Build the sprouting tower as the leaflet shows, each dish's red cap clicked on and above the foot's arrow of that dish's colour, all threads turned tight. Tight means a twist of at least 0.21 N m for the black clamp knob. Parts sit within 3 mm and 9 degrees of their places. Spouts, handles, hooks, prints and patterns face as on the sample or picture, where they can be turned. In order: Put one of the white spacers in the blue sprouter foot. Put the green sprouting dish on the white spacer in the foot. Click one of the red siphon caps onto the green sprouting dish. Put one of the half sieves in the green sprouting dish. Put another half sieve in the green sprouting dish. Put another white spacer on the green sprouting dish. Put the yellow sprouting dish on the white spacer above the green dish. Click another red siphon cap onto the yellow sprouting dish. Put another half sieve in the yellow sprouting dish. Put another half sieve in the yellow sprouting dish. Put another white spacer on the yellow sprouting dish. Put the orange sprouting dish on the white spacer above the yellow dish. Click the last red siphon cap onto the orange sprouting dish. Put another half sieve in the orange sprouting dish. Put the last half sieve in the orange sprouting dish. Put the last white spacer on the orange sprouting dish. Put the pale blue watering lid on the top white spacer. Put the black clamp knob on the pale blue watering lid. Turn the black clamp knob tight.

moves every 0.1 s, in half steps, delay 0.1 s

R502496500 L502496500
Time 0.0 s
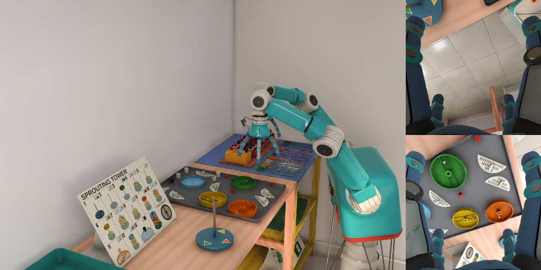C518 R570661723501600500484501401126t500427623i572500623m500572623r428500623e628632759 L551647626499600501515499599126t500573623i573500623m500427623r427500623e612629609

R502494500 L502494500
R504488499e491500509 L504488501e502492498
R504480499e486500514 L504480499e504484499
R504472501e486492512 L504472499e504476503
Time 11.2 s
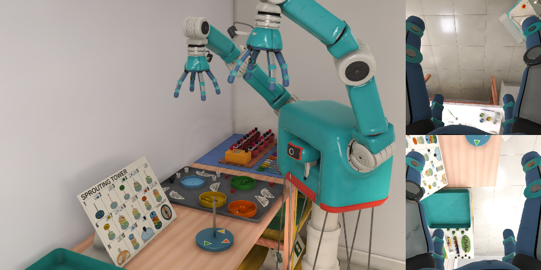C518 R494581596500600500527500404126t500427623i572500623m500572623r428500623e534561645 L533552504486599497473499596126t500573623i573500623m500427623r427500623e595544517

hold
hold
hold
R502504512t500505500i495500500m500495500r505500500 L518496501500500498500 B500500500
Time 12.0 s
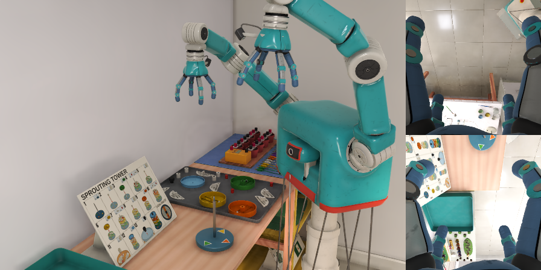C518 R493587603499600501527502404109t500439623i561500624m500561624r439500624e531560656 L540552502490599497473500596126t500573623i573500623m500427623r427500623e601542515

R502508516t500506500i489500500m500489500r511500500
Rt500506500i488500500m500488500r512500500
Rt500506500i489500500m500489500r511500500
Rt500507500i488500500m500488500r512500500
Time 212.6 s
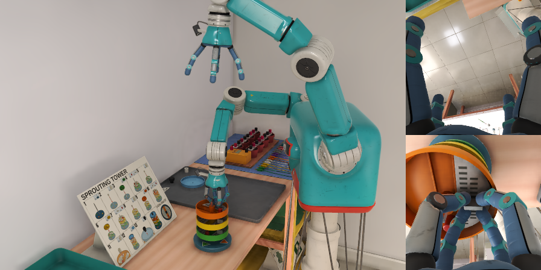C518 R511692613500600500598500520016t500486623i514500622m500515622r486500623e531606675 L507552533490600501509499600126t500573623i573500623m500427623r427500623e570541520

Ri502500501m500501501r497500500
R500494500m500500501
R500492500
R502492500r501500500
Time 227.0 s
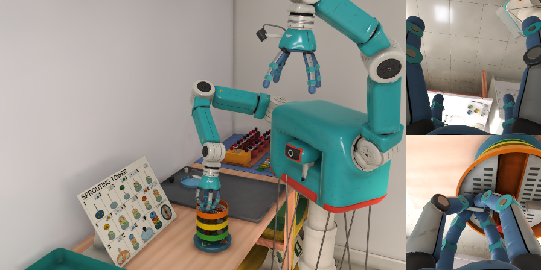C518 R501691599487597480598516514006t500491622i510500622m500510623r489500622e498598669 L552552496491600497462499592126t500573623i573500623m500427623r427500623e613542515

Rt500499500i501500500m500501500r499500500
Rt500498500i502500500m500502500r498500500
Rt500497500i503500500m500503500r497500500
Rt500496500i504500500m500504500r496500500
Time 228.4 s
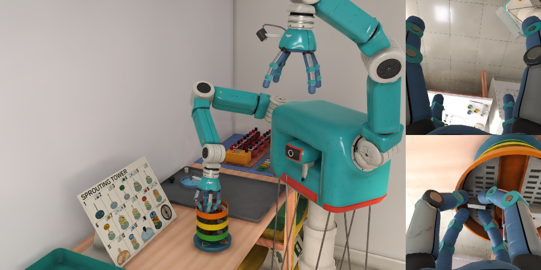C518 R501691599487597480598516514021t500483623i517500623m500517623r483500623e498598669 L552552496491600497461499592126t500573623i573500623m500427623r427500623e613542515

hold
R500484498
R497468495502502500500t500495500i504500500m500505500r496500500
R485460492t500493500i507500500m500507500r493500500e507474497
R471458492500504500500e508472501
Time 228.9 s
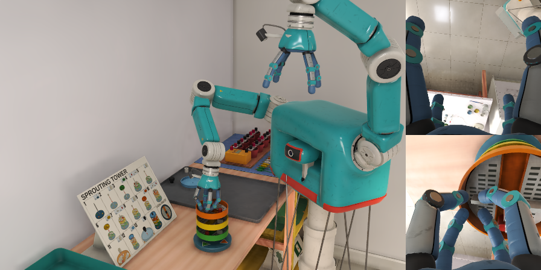C518 R501688598486597480598516513022t500482623i518500623m500518623r482500623e498596669 L552552496491600497462499592126t500573623i573500623m500427623r427500623e613542515

R450470513500510500500e505484521
R431486540502518500500
R426496564502522498500
R430502579502524498500
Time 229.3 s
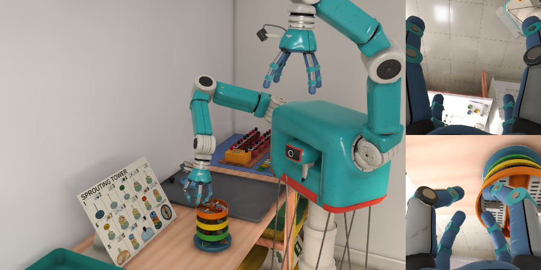C518 R490683601485597482598516506034t500476623i524500623m500524623r476500623e499593673 L552552496491600497461499592126t500573623i573500623m500427623r427500623e613542515

R446508591502524498500
R465512600502524500500e512500570
R483516605502524500500e518496571
R494518608502524500500
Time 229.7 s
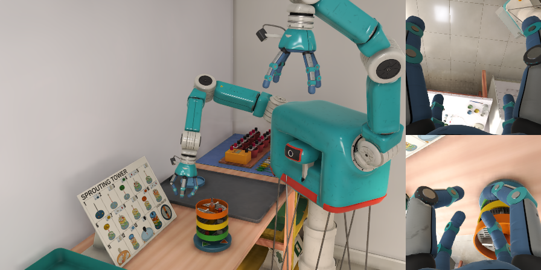C518 R478685620483598487598515488035t500476623i524500623m500524623r476500623e501594688 L552552496491600497462499592126t500573623i573500623m500427623r427500623e613542515

R500520609502524500500
R502520607502524500500
R503520606502524500500
R503520606502522500500
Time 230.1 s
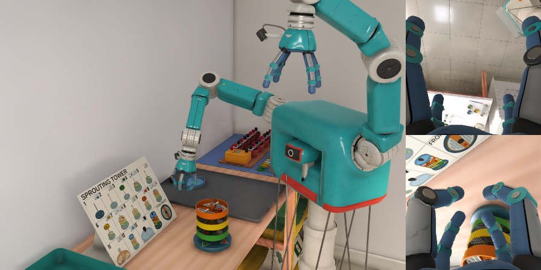C518 R477689644481598491594516471035t500476623i524500623m500524623r476500623e507595705 L552552496491600497462499592126t500573623i573500623m500427623r427500623e613542515

R502518607502522500500e541502563
R502518607500522500500
R502518607500524502500
R502522607502524502500
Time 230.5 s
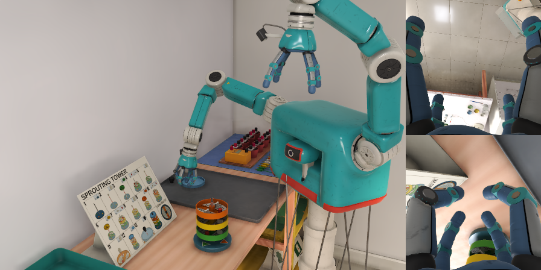C518 R477694668480598495588516455035t500476623i524500623m500524623r476500623e517596719 L552552496491600497462499592126t500573623i573500623m500427623r427500623e613542515

R502520607502522502500
R502518607502522502500
R502520607502524502500
R500520607500524502500
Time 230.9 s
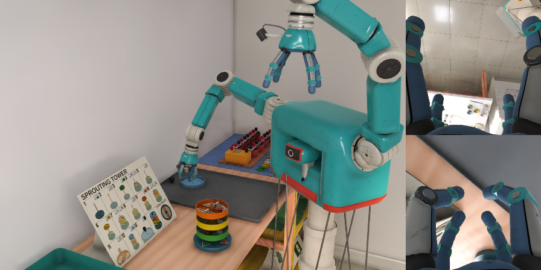C518 R477699691478598500579518441035t500476623i524500623m500524623r476500623e527598730 L552552496491600497462499592126t500573623i573500623m500427623r427500623e613542515

R500518607499522504500
R502518607501522504500
R502520607501522504500
R500520607499524504500
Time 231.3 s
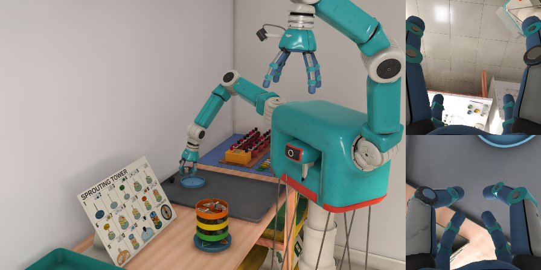C518 R478704715476597504567519428035t500476623i524500623m500524623r476500623e535599736 L552552496491600497462499592126t500573623i573500623m500427623r427500623e613542515

R501518605499524504500
R500518607501522504500
R500518609501522504500
R500518607499522506500
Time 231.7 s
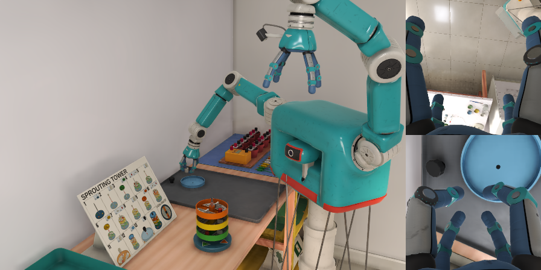C518 R478709738475596508553521418035t500476623i524500623m500524623r476500623e538601738 L552552496491600497462499592126t500573623i573500623m500427623r427500623e613542515

R501518605499522506500
R501518605501522506500
R500518599501520506500
R499514587499518506500
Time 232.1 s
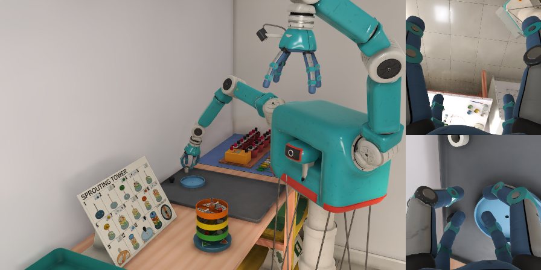C518 R478713762473595513537523410035t500476623i524500623m500524623r476500623e536606738 L552552496491600497462499592126t500573623i573500623m500427623r427500623e613542515

R501510563499514504500
R500506538500508502500e505532509
R499502518
R503498507500502500500
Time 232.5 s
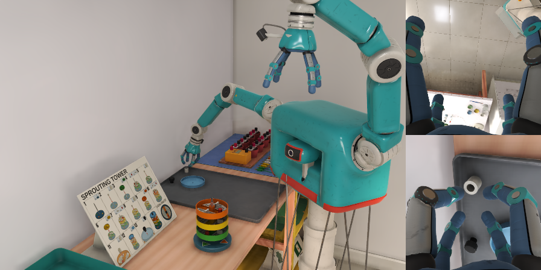C518 R478716776471595515527523407035t500476623i524500623m500524623r476500623e535614739 L552552496491600497461499592126t500573623i573500623m500427623r427500623e613542515

hold
hold
R498512502
R492526503
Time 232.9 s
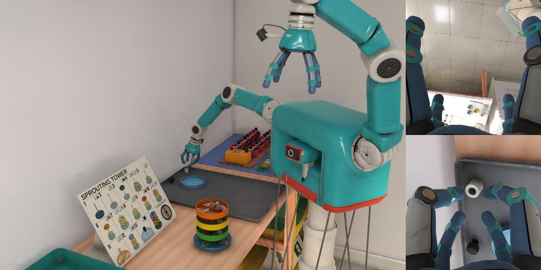C518 R478716777471595515526523406035t500476623i524500623m500524623r476500623e536614739 L552552496491600497461500592126t500573623i573500623m500427623r427500623e613542515

R490536502
R487536504e496552497
R489530504
R495522505
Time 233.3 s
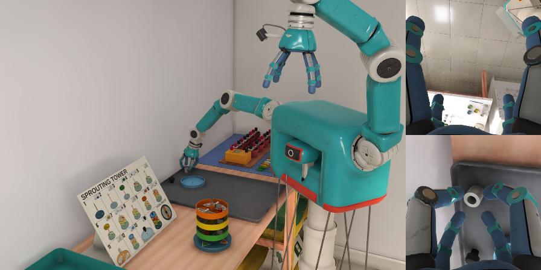C518 R476723778472595515526523406035t500476623i524500623m500524623r476500623e534623738 L552552496491600497461499592126t500573623i573500623m500427623r427500623e613541515

R496512501
hold
hold
Rt500504500i496500500m500497500r505500499
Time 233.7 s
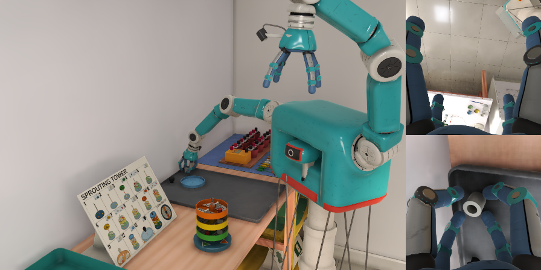C518 R475727778472595515526523406034t500476623i524500623m500524623r476500623e534628738 L552552496491600497462499592126t500573623i573500623m500427623r427500623e613541515

Rm500496500
Rt500504500i496500500m500496500r505500500
Rt500504500i496500500m500496500r504500500
Rt500504500i496500500m500496500r504500500
Rt500504500i496500500m500496500r505500500
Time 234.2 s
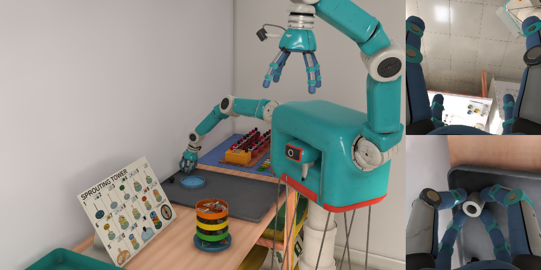C518 R475727778472595515526523406025t500481623i520500623m500519623r481500623e534628738 L552552496491600497461499592126t500573623i573500623m500427623r427500623e613541515

Rt500504500i495500500m500495500r505500500
Rt500504500i495500500m500495500r505500500
Rt500501499i498500499m500498499r502500499
Rt500505497i493500496m500492496r508500496
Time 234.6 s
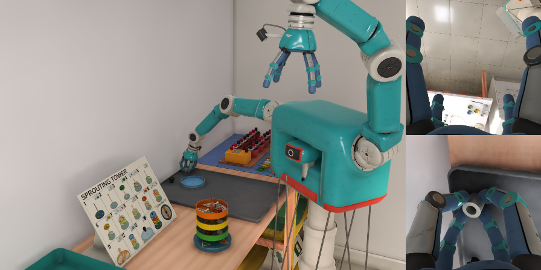C518 R475727778472595515526523406019t500484624i516500624m500516624r485500624e534628738 L552552496491600497461499592126t500573623i573500623m500427623r427500623e613541515

Rt500509495i487500492m500486492r514500492
Rt500511494i484500491m500484491r516500491
hold
Rt500510495
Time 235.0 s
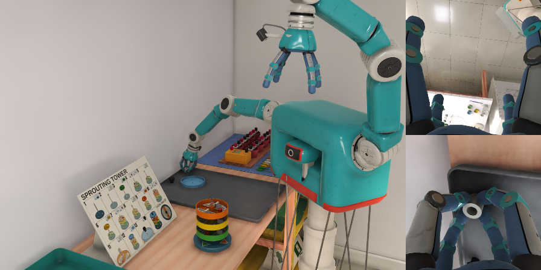C518 R475727778472595515526523406016t500486622i515500622m500515622r486500622e534628738 L552552496491600497461499592126t500573623i573500623m500427623r427500623e613541515

hold
hold
R506484499
R511466494
R517446482500498500500
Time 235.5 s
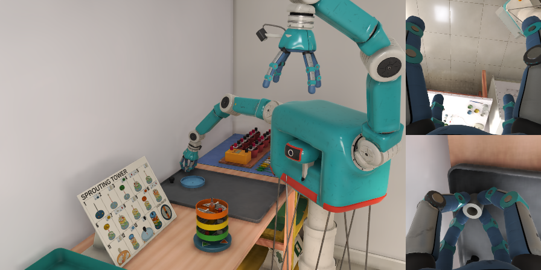C518 R476725778472595516526523406016t500486622i515500622m500515622r486500622e534626738 L552552496491600497461500592126t500573623i573500623m500427623r427500623e613541515

R521438465
R524448435498498500500
R523462410498498498500
R521470398498496498500
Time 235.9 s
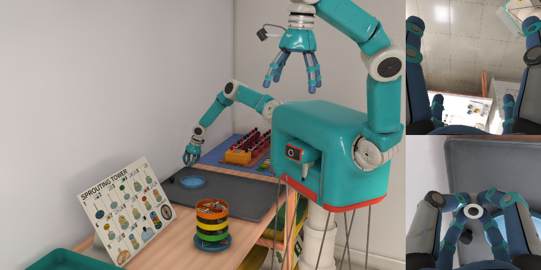C518 R480714767471595515528523407016t500486622i515500622m500515622r486500622e538610740 L552552496491600497461500592126t500573623i573500623m500427623r427500623e613541515

R519472396498496498500
R519470396500496498500
R519470396500496498500
R519470396498496498500
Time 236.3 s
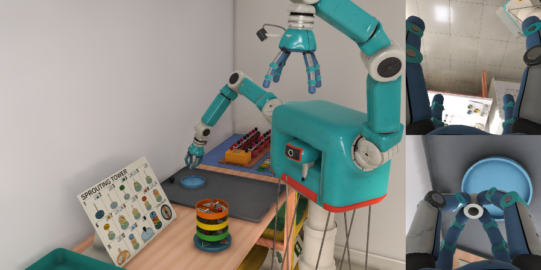C518 R483707744472595514531522408016t500486622i515500622m500515622r486500622e543600741 L552552496491600497461500592126t500573623i573500623m500427623r427500623e613541515

R520470394498496498500
R520472394498496498500
R518472393498494498500
R517472395498494498500
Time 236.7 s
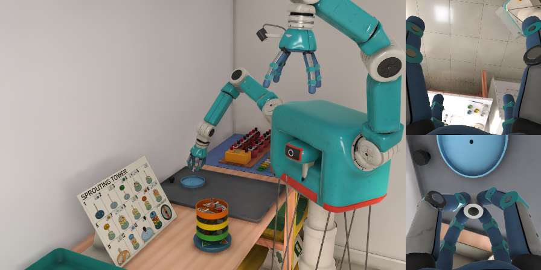C518 R487701721473596512535521409016t500486622i515500622m500515622r486500622e545597741 L552552496491600497461500592126t500573623i573500623m500427623r427500623e613541515

R519470398500496498500
R519470398500496498500
R517470395498494498500
R520470394
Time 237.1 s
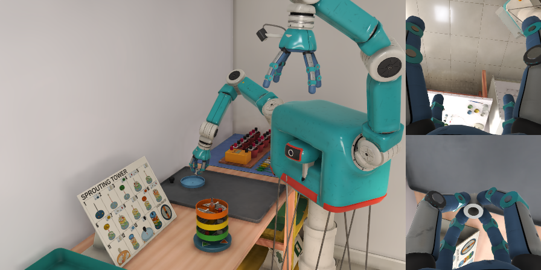C518 R491695698474596511538521410016t500486622i515500622m500515622r486500622e541599739 L552552496491600497461500592126t500573623i573500623m500427623r427500623e613541515

R519470396498496498500
R517472395498494498500
R517472395500494498500
R520470394500496498500
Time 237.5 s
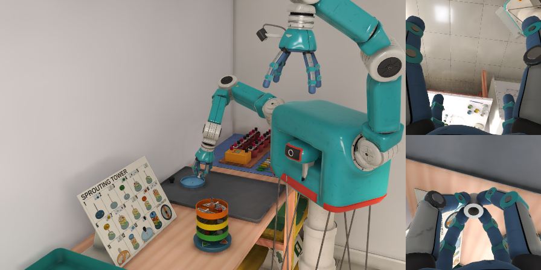C518 R495689675475596509542519411016t500486622i515500622m500515622r486500622e530605734 L552552496491600497461500592126t500573623i573500623m500427623r427500623e613541515

R519470396498496498500
R519470396498494498500
R519468396
R517470395500496498500e435514404
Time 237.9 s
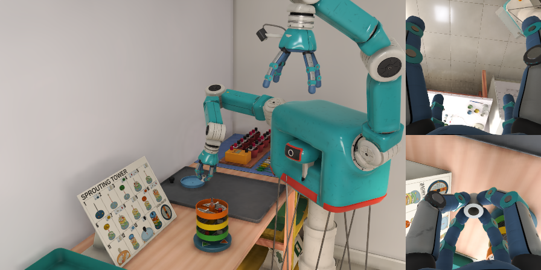C518 R499683652476597508545518413016t500486622i515500622m500515622r486500622e514612720 L552552496491600497461500592126t500573623i573500623m500427623r427500623e613541515

R517470395500494498500
R519470398498494500500
R519468396498496500500e463492393
R519470398498496500500e472486391 Le501502492
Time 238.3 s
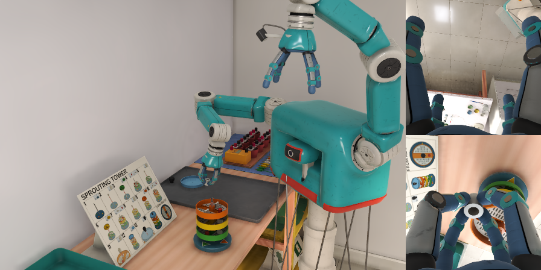C518 R503677629476597506549517414016t500486622i515500622m500515622r486500622e501614699 L552552496491600497462499592126t500573623i573500623m500427623r427500623e613541515

R519472400498496500500
R514484417498496498500
R513500441
R507512469500498500500
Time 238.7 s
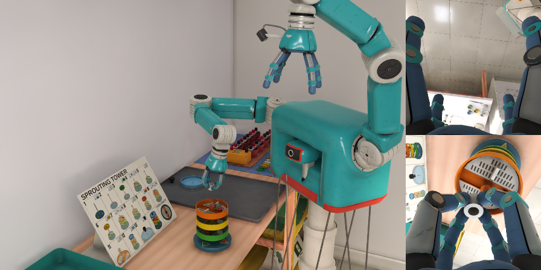C518 R506673609478597505551516416016t500486622i515500622m500515622r486500622e496612677 L552552496491600497461499592126t500573623i573500623m500427623r427500623e613542514

R501520490
R502514500
hold
hold
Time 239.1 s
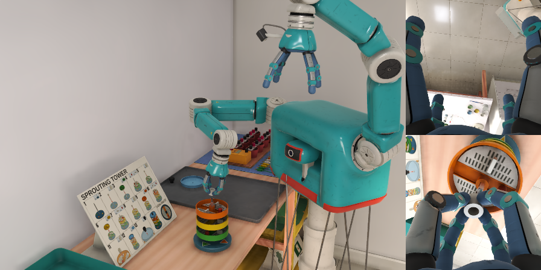C518 R506676606477597505552517416016t500486622i515500622m500515622r486500622e496615672 L552552496491600497461499592126t500573623i573500623m500427623r427500623e613542514

Ri486499493
hold
R498502502499500496500
R496506501497500492500
R496508499497500492500
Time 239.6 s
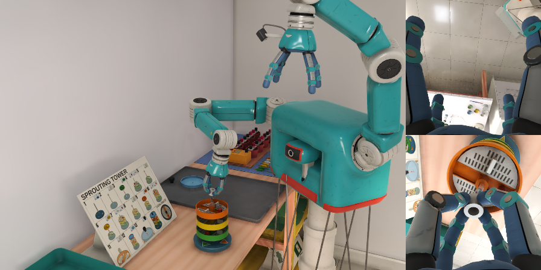C518 R506676606479598505552516416016t500486622i515500622m500515622r486500622e496615672 L552552496491600497461499592126t500573623i573500623m500427623r427500623e613542514

R498510500497500493500
R500514500499500496500
R502516500
R500516500
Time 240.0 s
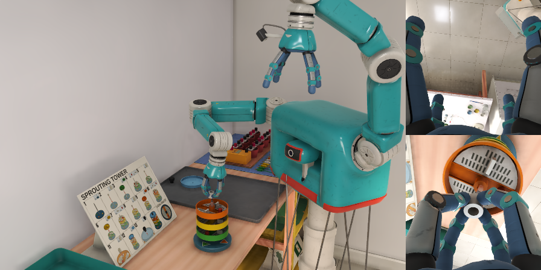C518 R505679606484599503552511416016t500486622i515500622m500514622r486500622e496618674 L552552496491600497461499592126t500573623i573500623m500427623r427500623e613542514

R500516500
R502516502
R502516502
R502516502
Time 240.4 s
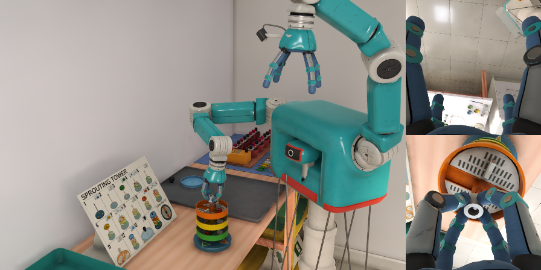C518 R505683606484599503552511416015t500486622i515500622m500514622r486500622e496620674 L552552496491600497461499592126t500573623i573500623m500427623r427500623e613542514

R502520502i487499494m500487494r515499492
hold
Ri486500494m500487494
R502516502
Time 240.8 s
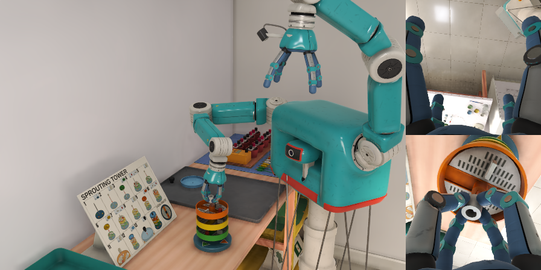C518 R505684606483599503552511416015t500485622i514500621m500514621r486500622e496621674 L552552496491600497461499592126t500573623i573500623m500427623r427500623e613542514

hold
R502514502
R502506502
R502496502
R501484504
R504472503502500498500
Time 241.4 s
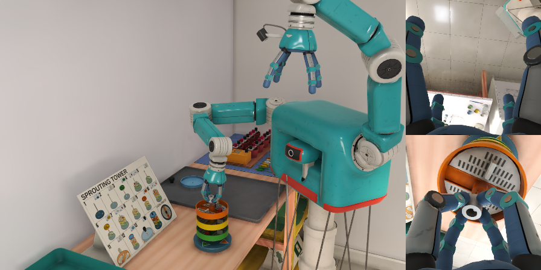C518 R505683606484599503552511416015t500485622i515500622m500514622r486500622e496620674 L552552496491600497461499592126t500573623i573500623m500427623r427500623e613542514

R502466500i485500492m500485492
R502472500
R502484502
hold
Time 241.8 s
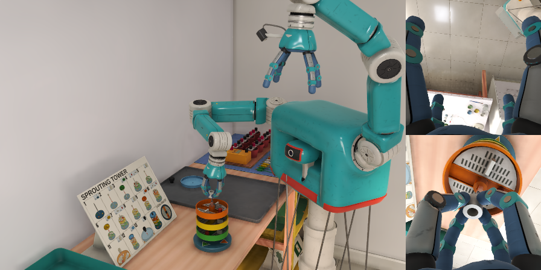C518 R506678606485599504552512416016t500486622i515500622m500514622r486500622e496617674 L552552496491600497462499592126t500573623i573500623m500427623r427500623e613542514

hold
hold
R502500498498500502500
R504504499495500503500
R504510501497500504500
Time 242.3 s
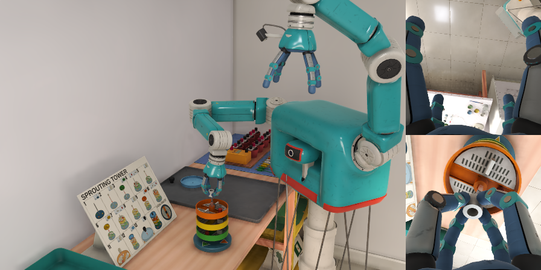C518 R506678606484599504552512416016t500486622i515500622m500514622r486500622e496617674 L552552496491600497462499592126t500573623i573500623m500427623r427500623e613542514

R502514502
R502518500
R502518500
R500518500
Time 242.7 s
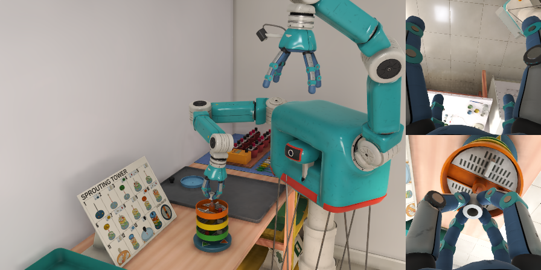C518 R506681606483598503552511415016t500486622i515500622m500514622r486500622e496619674 L552552496491600497462499592126t500573623i573500623m500427623r427500623e613542514

R500516500
R502514500t500509495i484501491
R500512502
R500508502
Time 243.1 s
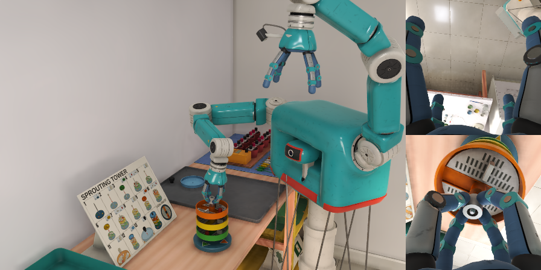C518 R506685606483598502552511416016t500486622i515500622m500514622r486500622e496621674 L552552496491600497462499592126t500573623i573500623m500427623r427500623e613542514

hold
Rr514501493
hold
hold
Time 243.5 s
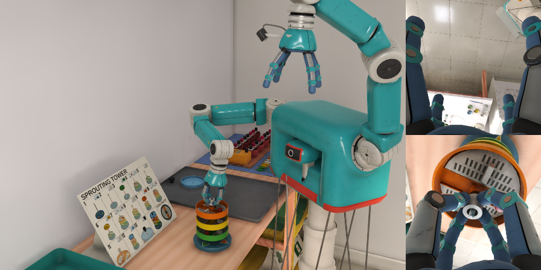C518 R506686606483598502552511416016t500485622i515500622m500514622r486500622e496622674 L552552496491600497461499592126t500573623i573500623m500427623r427500623e613542514

R498500502
R498502502500500502500
R498506502
R498508502t500507497i488501494m501488494r511501495
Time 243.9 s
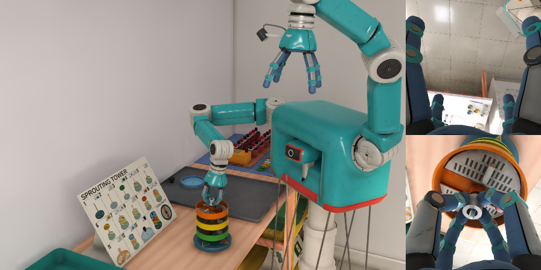C518 R506687606482598502552511415016t500486622i515500622m500514622r486500622e496622674 L552552496491600497462499592126t500573623i573500623m500427623r427500623e613542514

Rt500502499i496500498m500496498r504500498
Rt500499500i501500500m500501500r499500500
Rt500498500i502500500m500502500r498500500
Rt500497500i503500500m500503500r497500500
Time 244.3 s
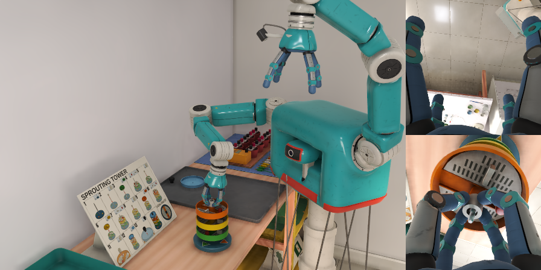C518 R506688606482598502552511415018t500484623i516500622m500515622r485500623e496623674 L552552496491600497462499592126t500573623i573500623m500427623r427500623e613542514

hold
hold
hold
hold
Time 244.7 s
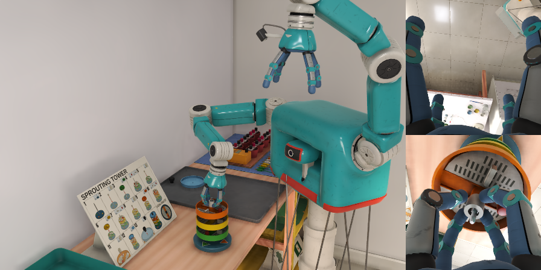C518 R505688606482598502552512415023t500482623i519500622m500518622r482500623e496623674 L552552496491600497462499592126t500573623i573500623m500427623r427500623e613542514

hold
R504482501
R504464501t500499500m500501500r498500500
R502448502i501500501m500502501
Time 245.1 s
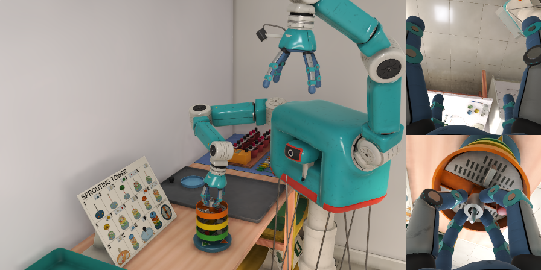C518 R506687606482598502552512415024t500482623i519500622m500518622r482500623e496622674 L552552496491600497462499592126t500573623i573500623m500427623r427500623e613542514

R503442508498502498500t500501500i499500501m500499501r501500500e501464510
R502462527498508498500t500505498i493500498m500494498r509500497e500472528
R499492548498516498500t500501500i499500500m500498500r501500500
R497514572496522497500t500506498i490500496m500490496r509500496
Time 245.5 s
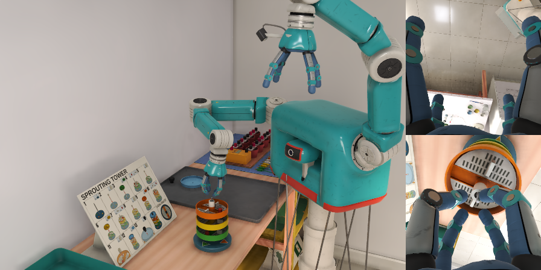C518 R506677609483598502550511414022t500483622i518500623m500518623r483500622e496616678 L552552496491600497461499592126t500573623i573500623m500427623r427500623e613542514

R496522592494528497500t500498501i502500501m500502501r497500501
R497530605494532497500
R496530607494534497500
R496530607494534497500t500499501
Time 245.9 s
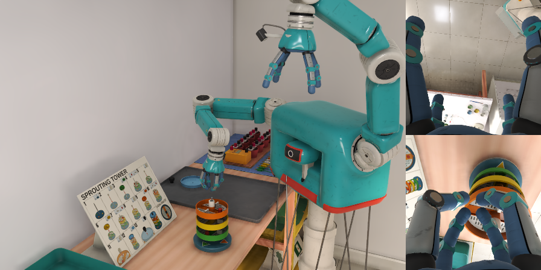C518 R505682627485599502532506405019t500483622i515500622m500515622r485500622e500617697 L552552496491600497462499592126t500573623i573500623m500427623r427500623e612542515

R495530604494534497500m500501501r499500501
R494530606495534495500
R497528605495534495500
R494530606496534497500
